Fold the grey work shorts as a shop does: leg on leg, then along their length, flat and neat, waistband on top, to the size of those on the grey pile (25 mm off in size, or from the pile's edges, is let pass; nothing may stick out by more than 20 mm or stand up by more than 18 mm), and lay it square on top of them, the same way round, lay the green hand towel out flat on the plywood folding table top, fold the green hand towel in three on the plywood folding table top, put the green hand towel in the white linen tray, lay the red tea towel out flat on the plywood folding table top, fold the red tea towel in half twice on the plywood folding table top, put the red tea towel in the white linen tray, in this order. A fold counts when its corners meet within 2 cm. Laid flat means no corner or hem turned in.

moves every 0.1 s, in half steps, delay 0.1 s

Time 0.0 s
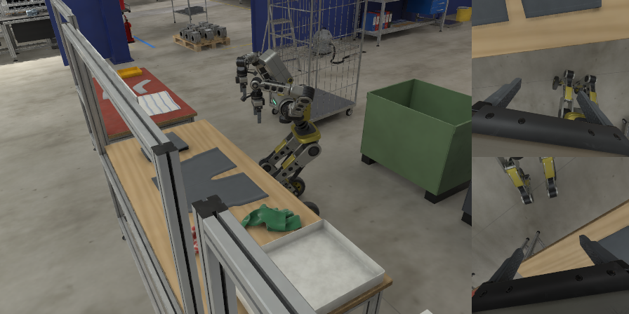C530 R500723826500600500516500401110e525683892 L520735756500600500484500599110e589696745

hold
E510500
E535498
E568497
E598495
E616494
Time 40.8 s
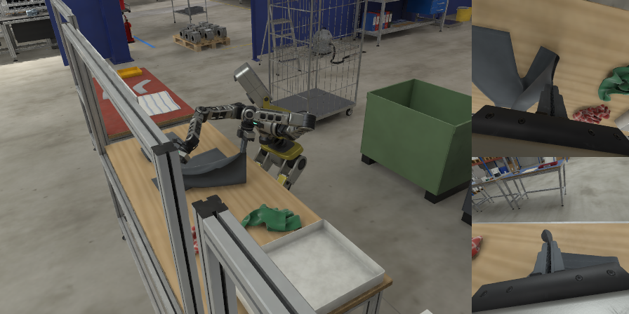C530 R395762664440545434426499567004e434731772 L496744675477597489544500410003e580705675

R547500466500490500500 L542500497500492498500 B506499477
R546500465500490500500e520498475 L542500496500490498500 B506499477
R548500464500490500500e521496475 L544500496500490500500 B507500476
R549498463500490502500 L546500495500490500500 B507500476
R550500462500490500500 L546500494500492498500 B506500476
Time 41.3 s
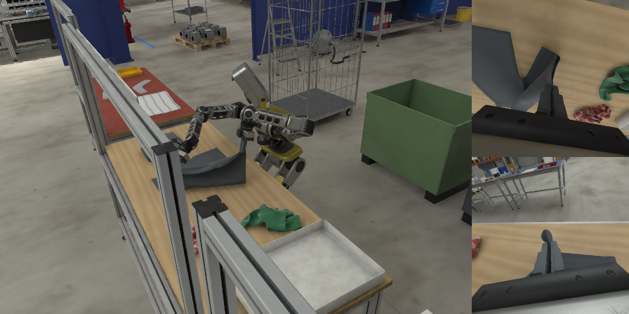C530 R394762665440545434426499567004e436731773 L496744676477597489544500410003e577709669

R547500463498492500500 L546498495500492498500 B506500477
R549498462498492500500 L546498494500490500500 B506500477
R550500459500490500500 L544500494500490500500 B506500477
R546500463500490500500 L542500495500492500500 B506500478
R545500464500490500500 L542500496500492500500 B506500479
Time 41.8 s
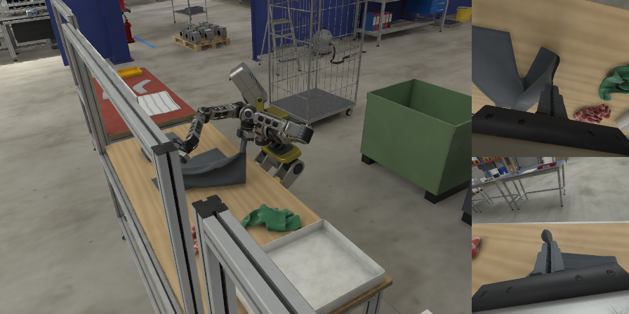C530 R394762665440545434426500567004e438732773 L496744675477597489544500410003e574716663

R545500465500490500500 L542500496500490498500e530518503 B506500479
R544500466500492502500 L540500495500490498500 B506500480
R540500468500492502500 L538500497500492500500 B505500481
R540500468500492500500 L538500496500492500500 B505500483
R537500469500492500500 L536500496500494498500 B504500484
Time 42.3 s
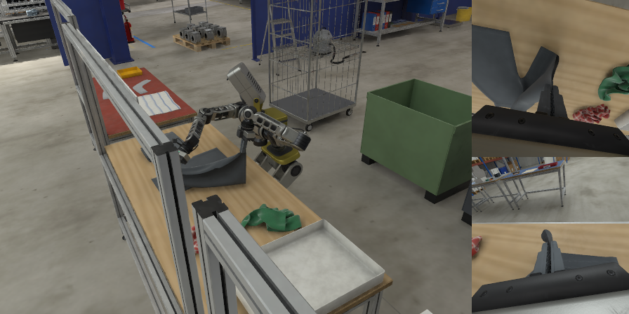C530 R395762664440544434426499567004e440733772 L496744675477597489544500410003e570722658

R535500471500492500500 L531500494502494500500 B504500485
R532498474500494500500 L530500496500494500500 B504500486
R530498476500494500500 L526498497500494500500 B503500488
R528500478500494500500 L524498497500494498500 B503500490
R524500480498496500500 L522500499500494498500 B502500491
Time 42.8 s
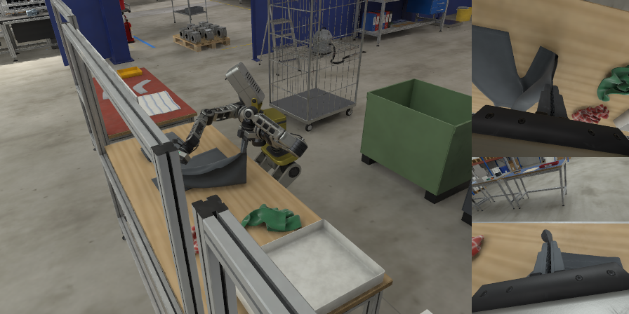C530 R396762663441545433425499566004e442734771 L497744675477597489545500411003e565729654

R520500481500496500500 L518502498500496500500 B502500493
R515498486500496500500 L516500496500496500500 B501500495
R514500488500496500500 L512498497 B501500497
R510500489 L510498500500498500500
R506500492500498500500 L508500498
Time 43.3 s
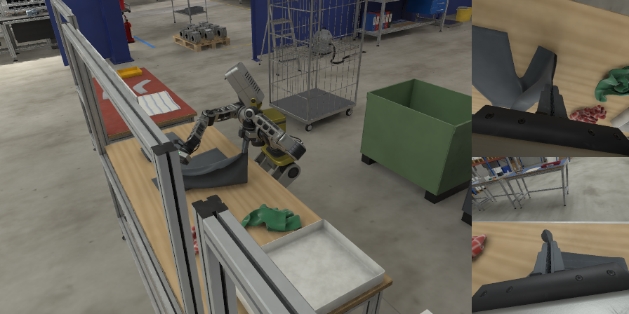C530 R398762661442545432424500565004e444735769 L499744674477597488546500411003e563732653

R505500495
R503500497
hold
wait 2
E501500
E514502
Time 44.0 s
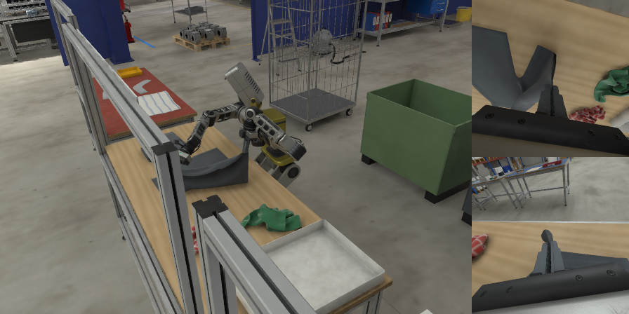C530 R399762660442545432424500565004e445736768 L499744674477597488547500412003e564733652

E540508
E573514
E603520
E620523
E622524
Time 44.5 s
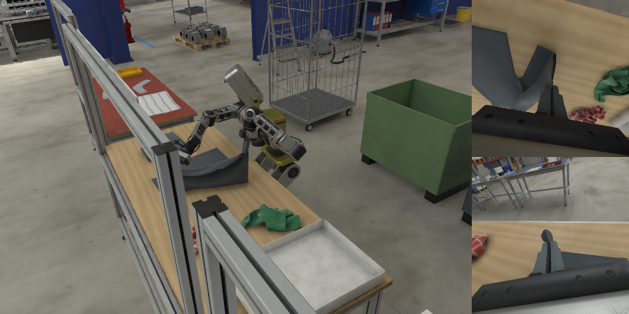C530 R399762660442545432424500565004e445736768 L499744674477597488547500412003e564733652

E606521
E576515
hold
hold
hold
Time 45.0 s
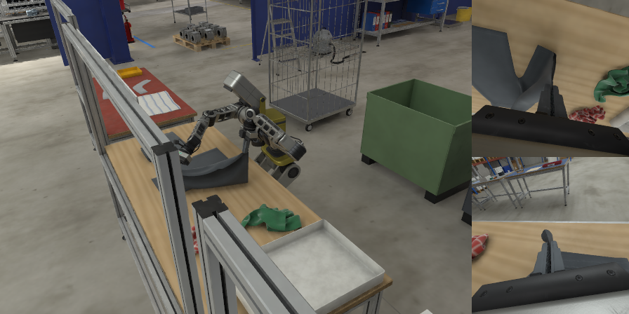C530 R399762660442545432424500565004e445736768 L499744674477597488547500412003e564733652

hold
hold
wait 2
R498500503501500498500 L491492518501500498500
R495500508499502497500 L481484538
R493500512499502497500 L476480546502500497500e467452503
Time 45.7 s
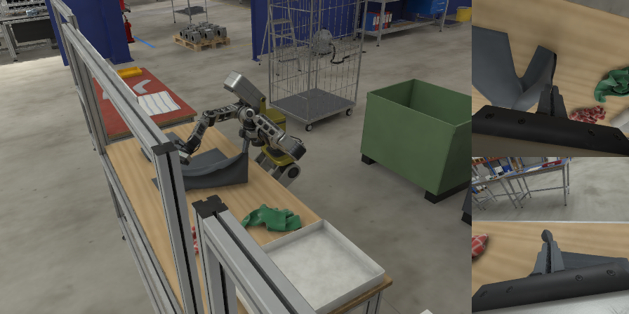C530 R398762660442545432424500565004e445736768 L499744675478597488547500412003e563731653

R494502510500502496500 L476482546502498497500e460456503
R491502511500502496500 L474486545502498497500
R492500514499502497500 L476488546502500497500
R492500514499502497500 L476490546502500497500
R489504514500504496500 L476492546504500498500
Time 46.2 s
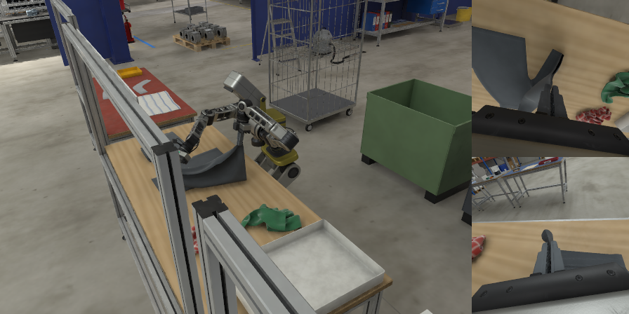C530 R396762664442547433425503567004e443735771 L492739688481598489547499412003e553718655

R489504514500504496500 L476494546504500498500
R490504515500502496500 L476496546502500497500
R489504517500502496500 L473498547502500497500e467458522
R487504518500502496500 L473500547502500497500
R487506518501504494500 L476502546500500496500
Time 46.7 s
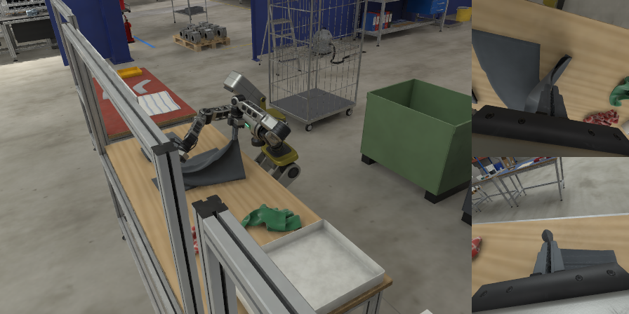C530 R393763668442550435428505569004e440734774 L485738701485598491548500412003e544706660

R486508519503504492500 L476508546500500496500
R485512521501504494500 L476510546502500497500
R483514523500504493500 L477512545502500497500
R482516522500504493500 L477516545500500496500
R482516522501502494500 L477518545500500496500e463476529
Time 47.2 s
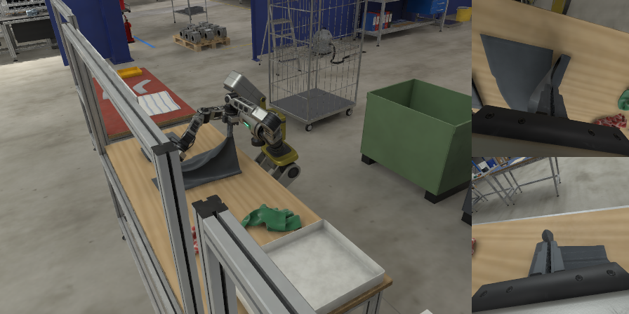C530 R390765673443553438430508571004e436735778 L479740713488599492548499412003e533698666

R485516521501502494500 L478520543502500497500e465478530
R486516519500504493500 L478520543502500497500e463484529
R484516518500504493500 L476522542
R485516517501504494500 L476522542500500496500
R488516516501504494500 L478522543
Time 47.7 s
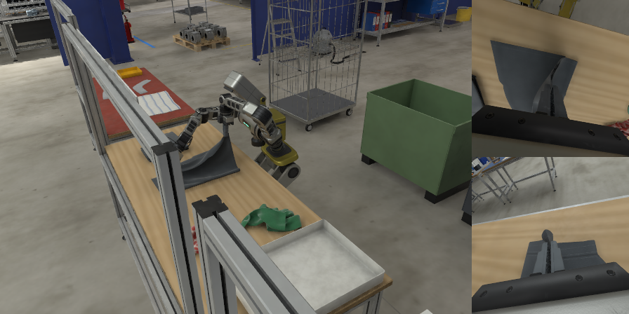C530 R385771679445558440433513573004e433737782 L472746726493599493548497412003e522692675

R489518514501502494500 L479526541500500496500
R489518514501502494500 L478528538
R490518513501504494500 L479530537502500497500
R490516513500504496500 L481532538
R491518511500502496500 L481534535501500498500
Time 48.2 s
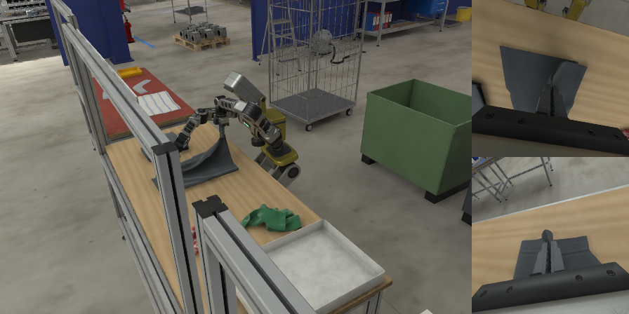C530 R382775683447562442436516576004e432739784 L466753737497600493548495412003e510691683

R491518511500502496500 L482534533499500497500
R492518509500502496500 L483536534500500496500
R492518509500502496500 L483538534
R492518509500502496500 L483538532501500498500e468506532
R493518507500502496500 L483538532501500498500
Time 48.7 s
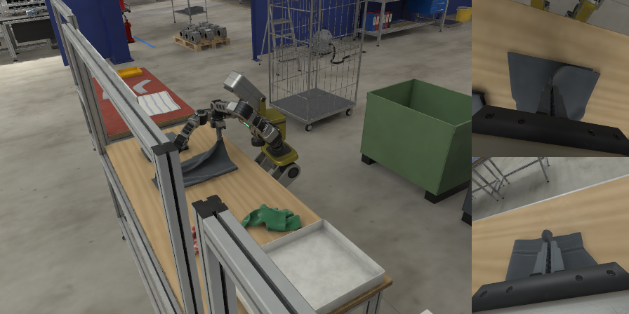C530 R379780686448564444438518577004e431741785 L461762746500600493548494412003e499692692

R493518507500502496500 L483540532502500497500
R493518507500502496500 L484540530
R493518507500502496500 L484540530501500498500
R496520507500502496500 L485540531499500497500
R497518505 L486538527
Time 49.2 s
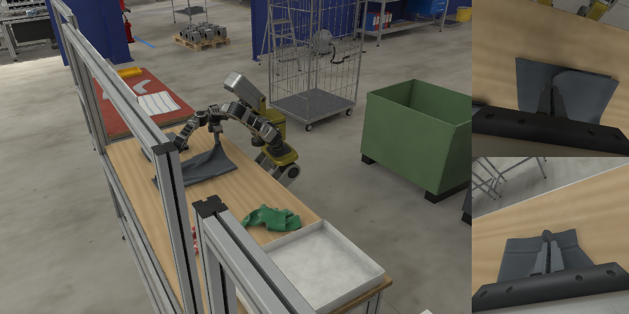C530 R377785688450567445441520578004e430744786 L456774756502600494548493412003e490696700

R496510502501502498500 L492522516
L499506506
hold
L500500500
R500500500
L499502502
L495510508503500499500
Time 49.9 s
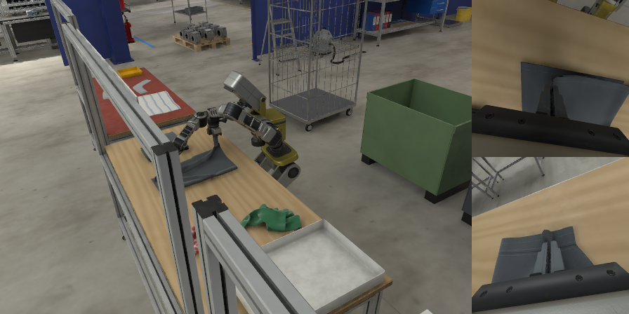C530 R377788689451568446442521579004e430745785 L454780759503600493548493412003e486699705

L492520514504500500500
L490524515503500502500
L491524518503500502500
L491524518506500501500
L492526516506500501500
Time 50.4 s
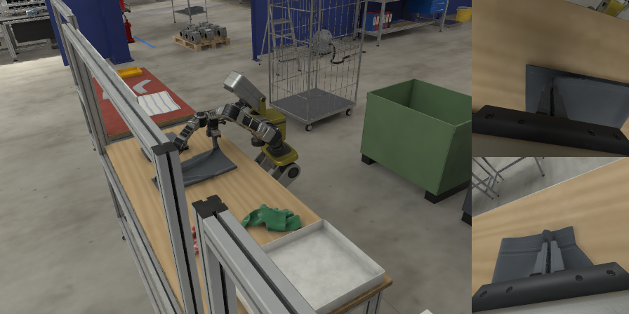C530 R377788689451568446442521579004e430745785 L452785763502600496548496412004e483701707

L492526514505500503500
L492524514505500503500
L496514510
hold
hold
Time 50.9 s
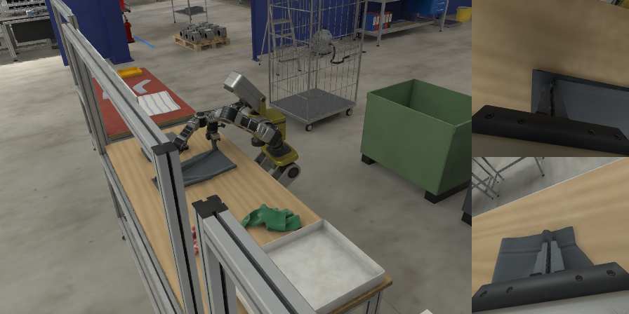C530 R377788689451568446442521579004e430745785 L450791766500600500548500412004e480705709

hold
R498500503500500500521 L501500503500500500520
R496500507500500500527 L499498506500500500526
R494498510 L495496508
R495494511500500500505 L493496512500500500504
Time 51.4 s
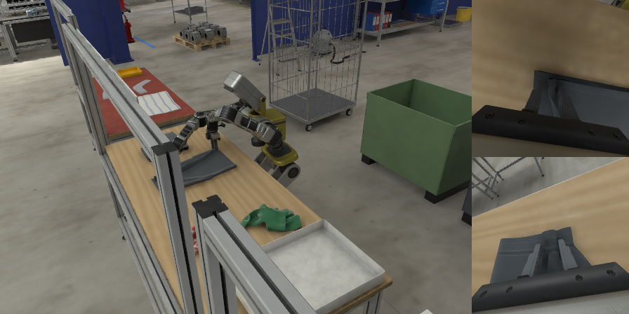C530 R376788690451568446442521579031e430745786 L450790767500600500548500412030e480704709

R497490512 L494494513
R497488512 L495492511
R498488511 L496488507
R499486509500500500504 L497486505500500500504
R500486507 L498484503
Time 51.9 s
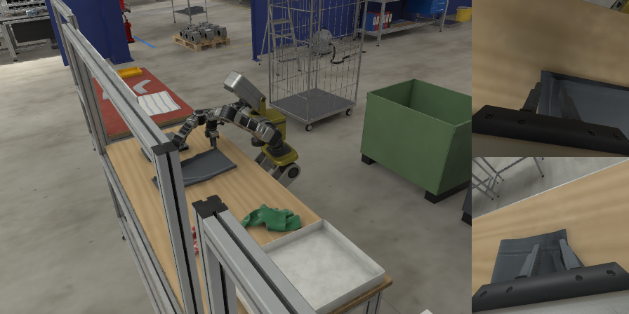C530 R375785693451568446442521579040e428743790 L449788770500600500547500412038e480705711

R501484506 L498482503
R502484504 L499482502
R501484503500500500503 L499484502
R500486504 L499484502
R501486506 L500484500500500500503
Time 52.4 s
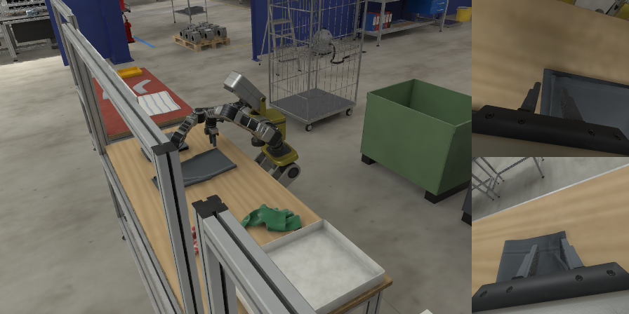C530 R376781694451568446442521579043e427741792 L448783771500600500548500412038e481703711

L500490500
hold
hold
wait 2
L503466480500514500504
L507432459500526500509
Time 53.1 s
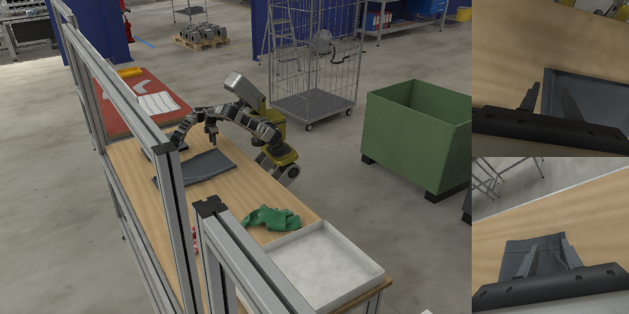C530 R376779695451568446442521579043e427740793 L448782771500600500548500412041e481703711

L509424444500532500500
L510438438498534499500
L508458441498534499500
L509476447500534500504
L508486449500534500500
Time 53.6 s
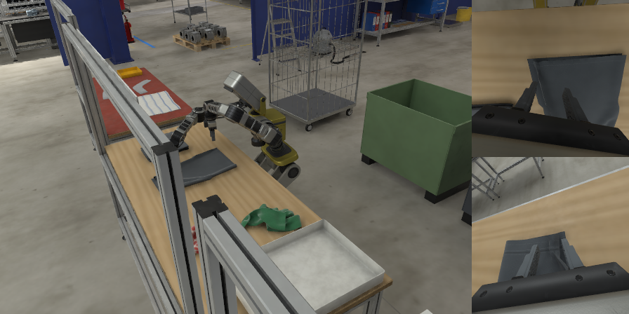C530 R376779695451568446442521579043e427740793 L450765757500600500520500402050e489699696

L509488447498534499500e522504457
L511488445498534499500
L510488443500534500504
L510490438500534500500
L511490436500534500500
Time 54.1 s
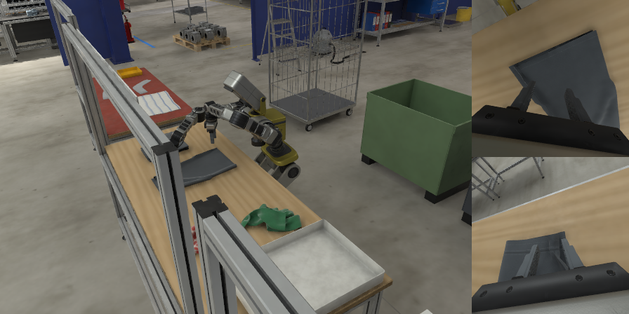C530 R376779695451568446442521579043e427740793 L453761743500600500490500401058e495702683

L513490433498534499500
L513490430498534499504
L514492429500534500500
L514492424500534500500
L514494421498534499500e547522459
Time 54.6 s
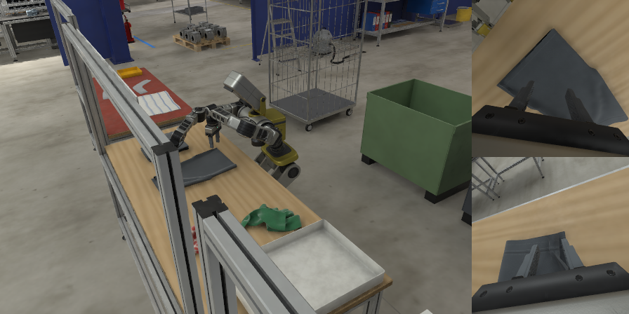C530 R376779695451568446442521579043e427740793 L457759723500600500455500411062e504708669

L515496420498534499504
R500498500 L516494418500534500500
L518494415500534500500
L517496412498534499500
L517498409498534499504
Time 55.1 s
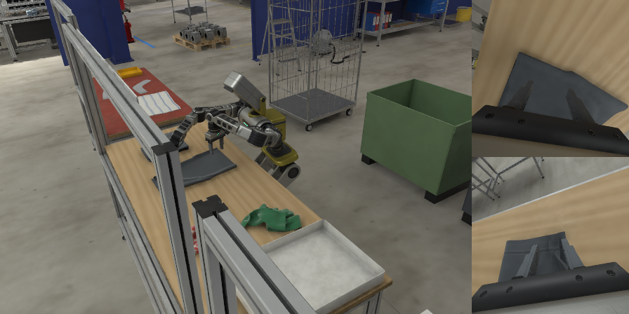C530 R376779695451568446442521579043e427740793 L461757700500600501428500430066e518716657

L518498407500534500500e547526477
L518500415500530500500e544520483
L511500448498518499500
L503500483
hold
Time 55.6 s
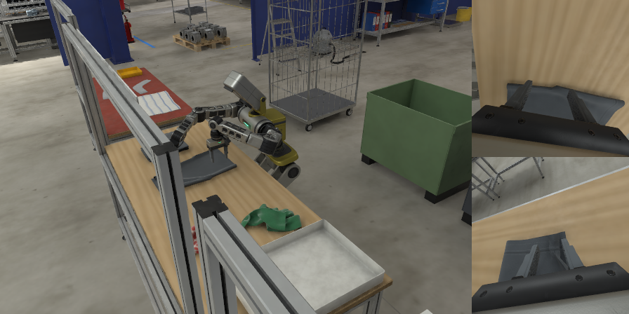C530 R376779695451568446442521579043e427740793 L465757678500600500412500452070e529723652

hold
R503500488502498504491
R505500477504496509481
R507502474504494512500
R505504477507494511489
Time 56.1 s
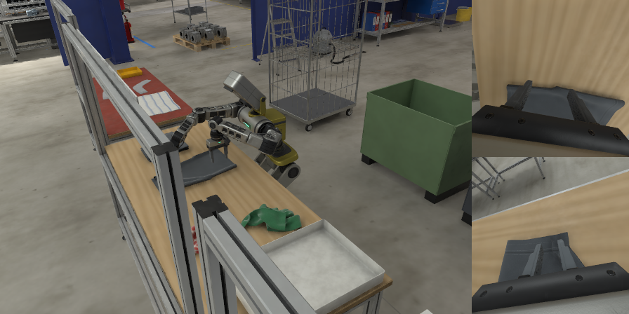C530 R376779692449567446440517578024e428740790 L465756678501600500412500452070e529723652

R505506477509494512500
R506506475508494514486
R505508477507494516500
R502512478506494513500
R502516482505496508500
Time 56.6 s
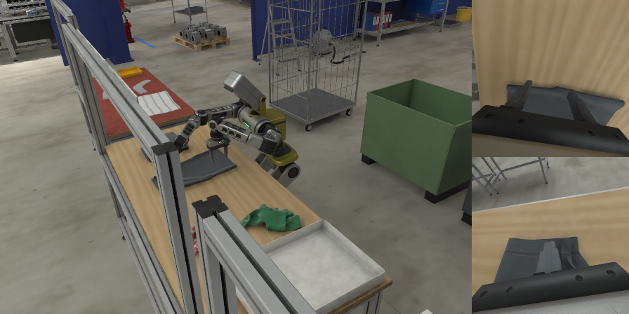C530 R378781686444564447434504575000e432741783 L465756678501600500412500452070e529723652

R501520487
R499524490
R498524492
R498522496
R492518505
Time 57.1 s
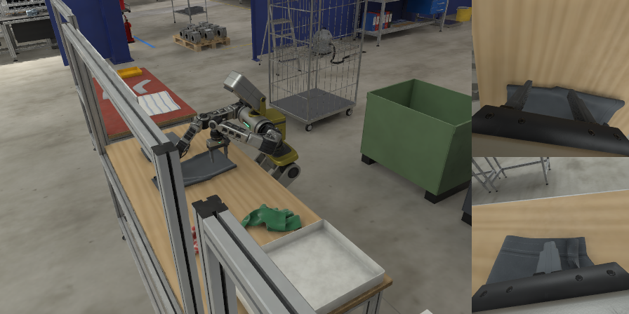C530 R378786682443563448433500574000e435745778 L465756678501600500412500452070e529723652

R489512514
R487506520
R486502522
R486502522
R488502523
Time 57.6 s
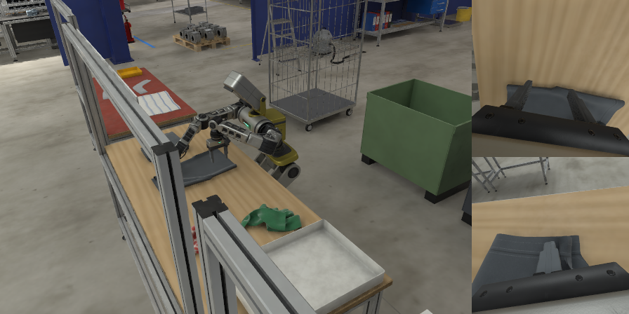C530 R375789686443563448433500574000e433746781 L465756678501600500412500452070e529723652

R487500525
R487500525
R488500523
R486500522
R486500522
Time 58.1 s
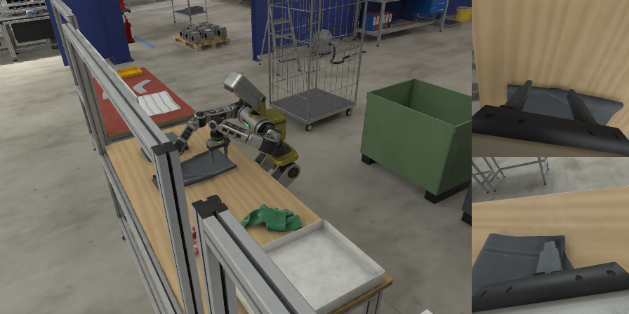C530 R372790692443563448433500574000e429745788 L465756678501600500412500452070e529723652

R488500523
R490498524e491486522
R491492522e492484521
R495486520
R498482518
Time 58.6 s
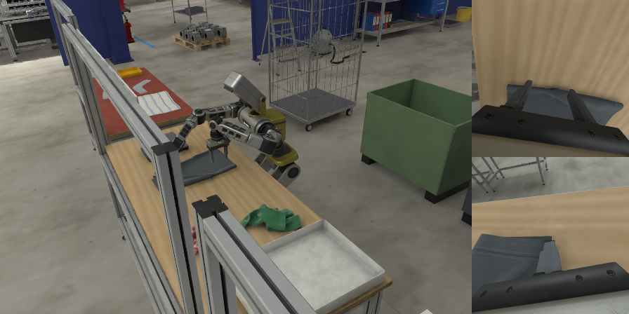C530 R368789698443563448433500574000e426743794 L465756678501600500412500452070e529723652

R498480515
R499488509
hold
hold
hold
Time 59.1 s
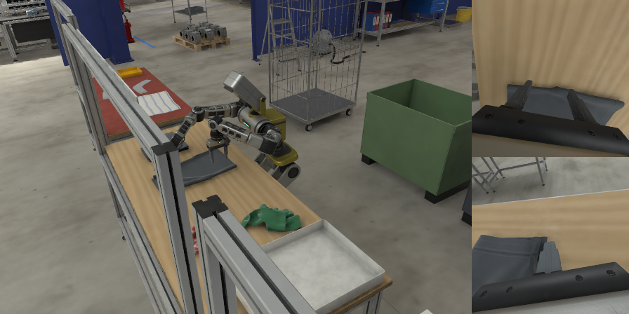C530 R368785702443563448433500574000e425740797 L465756678501600500412500452070e529723652

R503472514505492496510 L488502504
R506442528510484492522 L478502510
R508432536511480490500 L473504514
R516438536514478490515 L473506514
R523444538515476488500 L471510513
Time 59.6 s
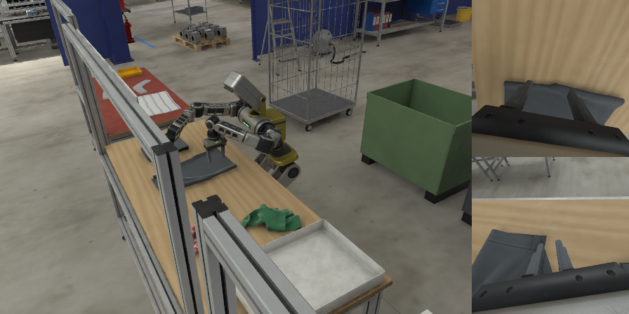C530 R370774708453570446424499565035e424735803 L460757680501600500412501452070e525722653

R532452539517474487506 L471512513
R537472532518472490500 L474514512
R537492523520470494503 L479514511501502503500
R538504522521470497500 L481514507
R543506522520470498504 L484512507
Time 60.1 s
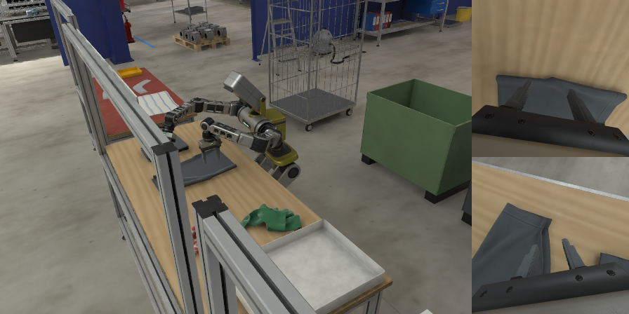C530 R378765716471581449411497546046e423730809 L454760683500600500412500453070e518722655

R546508524520468498500 L486512508
R550508526522468499504 L487514506
R551508527522470499500 L487514506
R553510528520470498503 L487514506
R555512529520470498500 L487516506
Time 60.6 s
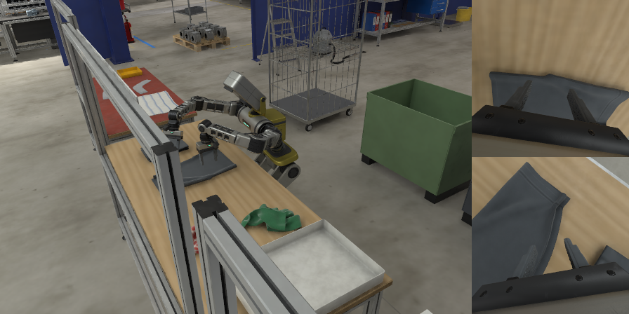C530 R393767724487591461401492513057e423729812 L449764685500600500412500453070e515723656

R553512528520470498504 L490518505
R552514526520470498500 L490516505
R549514523522470499504 L490516505
R543516522522470499500 L490518505
R539516520520468498503 L490520505
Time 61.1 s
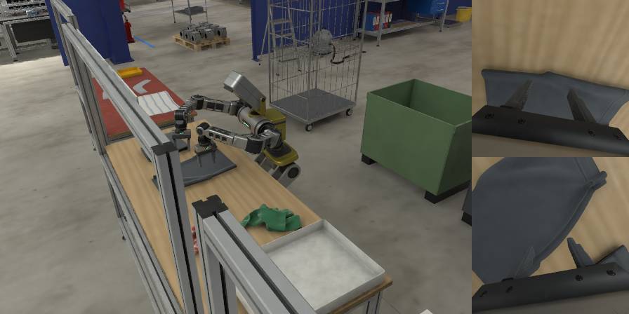C530 R407771731497597477402493483065e423727814 L446769687500600500412500453070e512724656

R532516517520468498500 L490520505
R525520513520472498500 L490522505
R521530508519476500500 L490534505e489506503
R516542505516482501500 L487548506e487512502
R510558504511488502500 L487560506e486520500
